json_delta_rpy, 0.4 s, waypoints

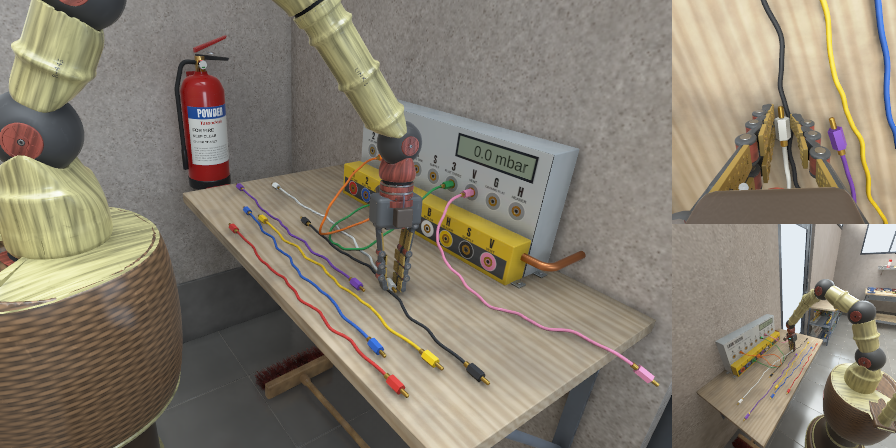R 496 -368 24, -7 -10 -99, -84 54 1, 23. Base. Camera -183 -795 527, 68 59 -43, 66 -75 4

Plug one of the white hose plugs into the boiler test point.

{"arm": {"position": {"x": 4.8, "y": 9.6, "z": -2.0}, "rotation": {"roll": 0.2, "pitch": -0.1, "yaw": -0.1}, "grip": 0.18}, "base": {"forward": 0.0, "left": 0.1, "turn_left": 0.0}}
